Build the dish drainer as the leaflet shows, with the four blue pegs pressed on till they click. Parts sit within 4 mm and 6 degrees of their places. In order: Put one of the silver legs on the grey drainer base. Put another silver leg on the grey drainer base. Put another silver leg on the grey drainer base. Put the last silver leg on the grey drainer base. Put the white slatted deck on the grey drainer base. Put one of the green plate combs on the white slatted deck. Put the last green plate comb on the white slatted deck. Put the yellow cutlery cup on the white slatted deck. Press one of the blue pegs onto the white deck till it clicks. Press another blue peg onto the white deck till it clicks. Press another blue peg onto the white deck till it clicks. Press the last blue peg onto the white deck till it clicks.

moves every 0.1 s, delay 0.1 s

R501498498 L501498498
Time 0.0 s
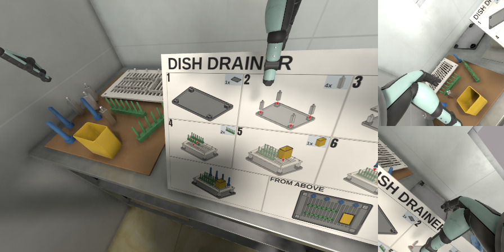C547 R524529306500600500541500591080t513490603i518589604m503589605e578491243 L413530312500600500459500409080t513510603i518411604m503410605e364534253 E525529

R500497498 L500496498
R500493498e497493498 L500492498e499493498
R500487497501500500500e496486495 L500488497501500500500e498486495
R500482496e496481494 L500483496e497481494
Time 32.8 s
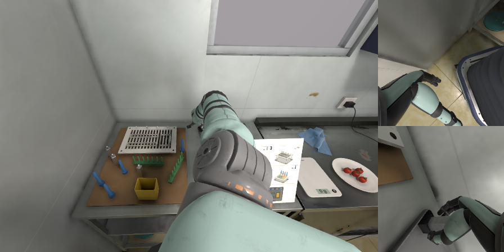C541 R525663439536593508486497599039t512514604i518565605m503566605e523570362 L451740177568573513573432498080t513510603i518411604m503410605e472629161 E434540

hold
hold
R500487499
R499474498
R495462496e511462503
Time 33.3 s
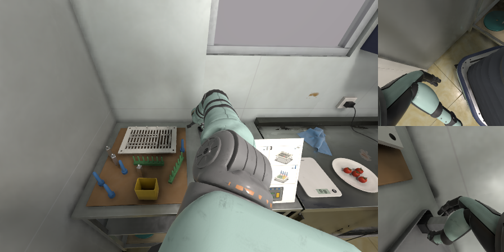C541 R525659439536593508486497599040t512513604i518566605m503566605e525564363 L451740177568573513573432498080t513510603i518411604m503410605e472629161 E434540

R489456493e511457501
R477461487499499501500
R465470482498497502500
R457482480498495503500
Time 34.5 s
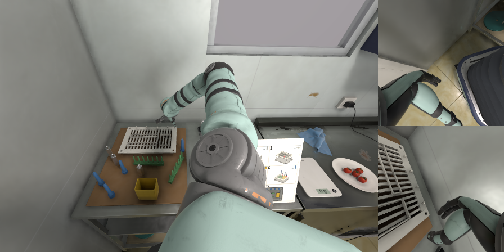C541 R474640417522597507468500595040t512513604i518566605m503566605e520548364 L451740177568573513573432498080t513510603i518411604m503410605e473629161 E434540

R453498477498493505500
R452498477498494505500
R453498478498494504500
R453498478498494504500
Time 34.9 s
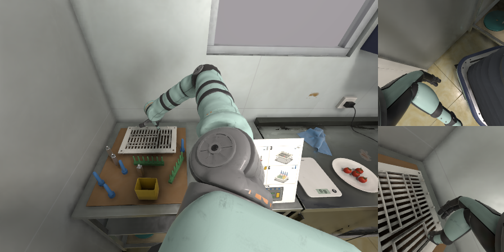C541 R456640409516599506460501592040t512513604i518566605m503566605e513550364 L451740177568573513573432498080t513510603i518411604m503410605e473629161 E434540

R453498477498494505500
R453498477498494505500
R453497478498494504500e471507494
R453498478498494504500e470507492
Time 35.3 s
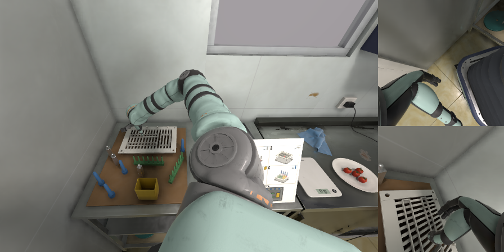C541 R434640399509600504451501587040t512513604i518566605m503566605e502554363 L451740177568573513573432498080t513510603i518411604m503410605e473629161 E434540

R453498478498494505500e470509491
R453498478498494505500e470510489
R454498478499495504500
R456498479499497503500
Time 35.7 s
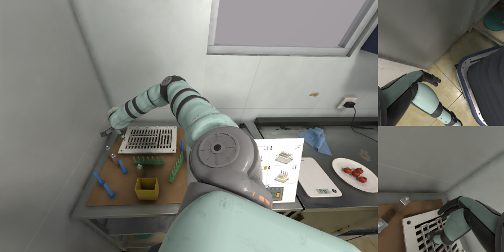C541 R410640389502600501443501582040t512513604i518566605m503566605e484559357 L451740177568572513573432498080t513510603i518411604m503410605e473629161 E434540

R461501481499498502500
R474509487
R488514493
R497509497
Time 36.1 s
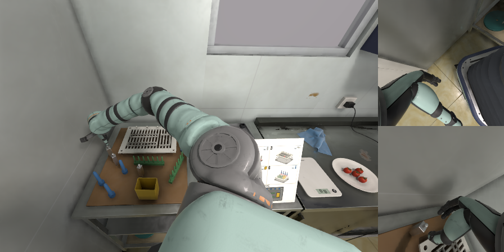C540 R396643382500600499441501581040t512513604i518566605m503566605e474565350 L452740177568572513573432498080t513510603i518411604m503410605e474629161 E434540

hold
hold
hold
hold
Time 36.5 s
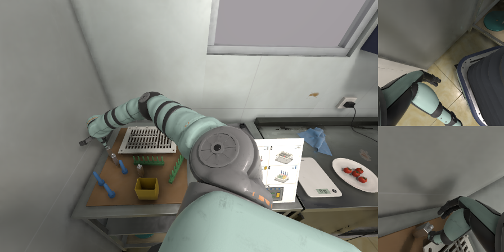C541 R395645382500600499441500581040t512513604i518566605m503566605e474566350 L451740177568573513573432498080t513510603i518411604m503410605e473629161 E434540

hold
hold
R501498500
hold
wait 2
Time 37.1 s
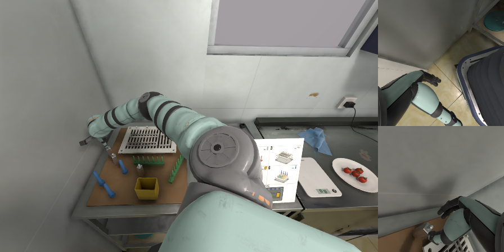C541 R395645382500600499441500581040t512513604i518566605m503566605e474566350 L451740177568572513573432498080t513510603i518411604m503410605e473629161 E434540

R501509499
R501520499500501500500t500503500i500498500m500497500
R502526500501502500500t500502500i500499501m500499500
R501527499501502500500t501507499i500496500m500498499
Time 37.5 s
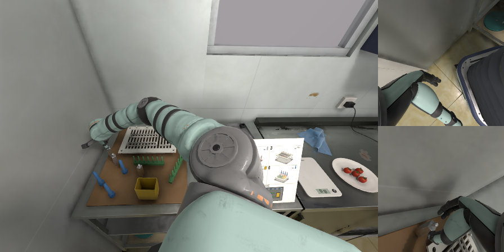C541 R395652382500600500442500581037t513515604i518565605m503564605e472572347 L451740177568572513573432498080t513510603i518411604m503410605e473629161 E434540

R501523499t500499500i500499500m500499500
R501516499t500503500i500498500m500498500
R501508499t500499500
Rt500502500i500498500m500499500
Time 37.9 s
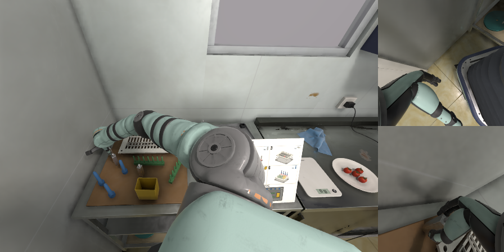C541 R395661382500600500443500582032t513517604i518562605m503563605e469579342 L452740177568572513573432498080t513510603i518411604m503410605e474629161 E434540

Rt500506499i500495499m500498499
Rt500501500i500499500m500499500
Rt500504500i500497500m500498500
Rt500502501i500497501m500496501
Ri500496500
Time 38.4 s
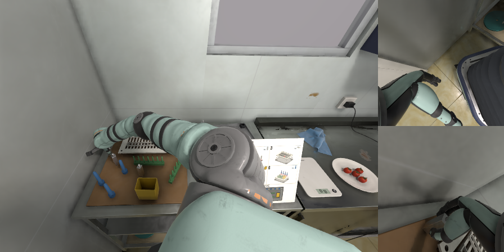C541 R395661382500600500443500582026t513521604i518559605m503561605e469579342 L451740177568572513573432498080t513510603i518411604m503410605e473629161 E434540

Rt500503500i500495500m500495500
Rt500504500i500495500m500495500
Ri500495500m500495500
Rt500499500i499500500m500495500
